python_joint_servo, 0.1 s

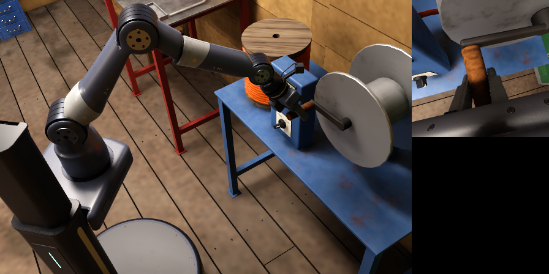R joints 69 51 66 -5 31 -25, 297 -628 985, 16 -51 -84, -68 -68 29, 25. Torso joints 541. Camera -636 -689 1865, 65 26 -71, 26 -96 -12
arm.servo_j([1.197, 0.884, 1.148, -0.081, 0.544, -0.429])
arm.gripper.move(0.025)
torso.move(0.541)

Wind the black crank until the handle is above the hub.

arm.servo_j([1.213, 0.839, 1.110, -0.050, 0.617, -0.487])
arm.gripper.move(0.000)
